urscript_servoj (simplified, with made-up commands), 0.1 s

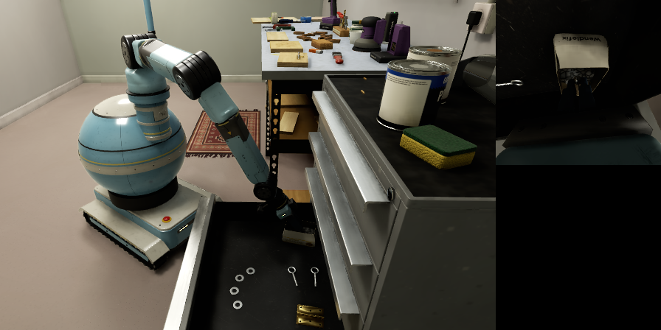R joints 20 86 22 81 -45 -9 -11, 930 23 68, 47 33 -82, -57 82 0, 11. Camera 1328 -827 879, -52 69 -51, 80 59 -1
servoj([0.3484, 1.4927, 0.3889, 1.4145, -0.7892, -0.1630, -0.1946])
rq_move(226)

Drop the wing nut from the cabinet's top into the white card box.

servoj([0.3463, 1.4999, 0.3918, 1.4046, -0.7906, -0.1584, -0.1942])
rq_move(185)
